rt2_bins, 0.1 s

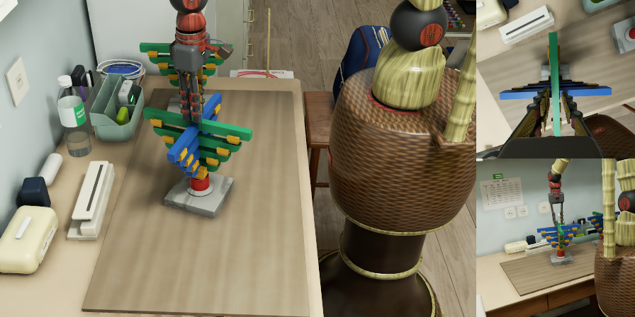R 554 93 282, 0 -1 -100, -38 -92 1, 28. Camera 493 1158 955, -3 -79 -61, -100 4 0

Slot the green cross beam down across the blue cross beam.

0 127 128 128 128 128 128 255
